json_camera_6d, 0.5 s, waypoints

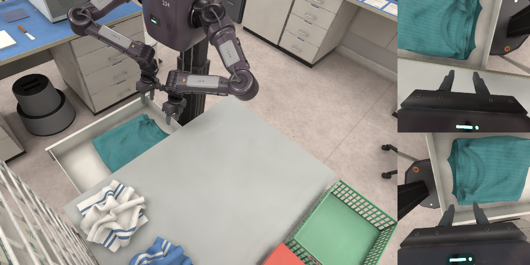R -267 -171 1318, -16 68 71, -69 44 -58, 44. L -129 -61 1246, -17 68 72, 69 -44 57, 44. Base. Camera 1816, 7 -61 -79
{"right": {"position": [-0.267, -0.171, 1.318], "rotation": [0.704, 0.587, -0.400, -0.691, 0.437, -0.576], "gripper": 0.044}, "left": {"position": [-0.129, -0.061, 1.246], "rotation": [-0.700, -0.594, 0.396, 0.694, -0.435, 0.574], "gripper": 0.044}, "base": [0.000, 0.000, 0.000]}

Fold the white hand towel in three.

{"right": {"position": [-0.267, -0.166, 1.316], "rotation": [0.703, 0.589, -0.398, -0.692, 0.440, -0.572], "gripper": 0.044}, "left": {"position": [-0.129, -0.056, 1.245], "rotation": [-0.700, -0.596, 0.394, 0.694, -0.439, 0.571], "gripper": 0.044}, "base": [0.093, 0.049, 0.180]}
